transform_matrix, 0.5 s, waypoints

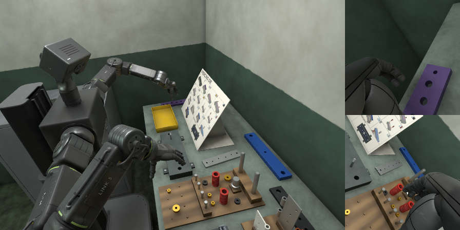R 355 -309 209, 0 0 -100, 91 42 0, 81, tips 13 -10 103, 18 89 104, 3 90 105, -11 90 102, -24 88 86. L 525 451 56, 12 -7 -99, -54 -84 0, 63, tips 13 -2 105, 20 -78 105, 5 -77 105, -8 -34 56, -17 -33 50. Base. Camera 337 -745 680, 11 83 -54, 98 -19 -9
right matrix: -0.419 0.908 0.004 0.355 0.908 0.419 0.000 -0.309 -0.002 0.004 -1.000 0.209; gripper: 0.081; thumb: 0.013 -0.010 0.103; index: 0.018 0.089 0.104; middle: 0.003 0.090 0.105; ring: -0.011 0.090 0.102; little: -0.024 0.088 0.086
left matrix: 0.835 -0.537 0.116 0.525 -0.532 -0.843 -0.075 0.451 0.138 0.000 -0.990 0.056; gripper: 0.063; thumb: 0.013 -0.002 0.105; index: 0.020 -0.078 0.105; middle: 0.005 -0.077 0.105; ring: -0.008 -0.034 0.056; little: -0.017 -0.033 0.050
base: 0.000 0.000 0.000

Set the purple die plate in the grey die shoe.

right matrix: -0.419 0.908 0.004 0.356 0.908 0.419 -0.001 -0.309 -0.003 0.003 -1.000 0.209
left matrix: 0.344 -0.938 0.046 0.524 -0.929 -0.347 -0.131 0.452 0.139 0.003 -0.990 0.047; thumb: 0.013 -0.002 0.104; middle: 0.005 -0.078 0.105; ring: -0.008 -0.034 0.055; little: -0.018 -0.033 0.050
